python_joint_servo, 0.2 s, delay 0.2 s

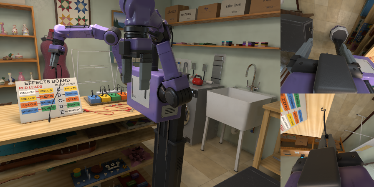R joints 158 -9 -45 83 70 -97 138, 518 -403 1267, 30 15 -94, -47 88 0, 11. L joints 170 -20 -47 93 59 -115 -7, 383 394 1304, 0 0 -100, 0 -100 0, 94. Torso joints 776. Base. Camera 644 861 1413, -50 -83 -26, -86 51 3
right.servo_j([2.749, -0.165, -0.783, 1.440, 1.224, -1.693, 2.401])
right.gripper.move(0.011)
left.servo_j([2.962, -0.348, -0.814, 1.630, 1.034, -2.007, -0.115])
left.gripper.move(0.094)
torso.move(0.776)
base.move(0.000, 0.000, 0.000)

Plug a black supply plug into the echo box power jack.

right.servo_j([2.793, -0.158, -0.768, 1.403, 1.201, -1.800, 2.438])
right.gripper.move(0.000)
left.servo_j([2.962, -0.348, -0.814, 1.631, 1.034, -2.006, -0.116])
